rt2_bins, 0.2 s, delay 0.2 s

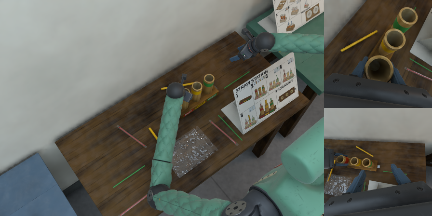R 731 -374 344, 51 18 -84, 31 -95 -1, 72. L 787 -105 141, 17 -48 -86, -94 -33 -1, 55. Base. Camera 27 617 1876, 39 -29 -87, -60 -80 0

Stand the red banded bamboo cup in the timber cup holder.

0 128 128 128 128 128 128 88 128 128 121 128 128 128 151 128 128 128
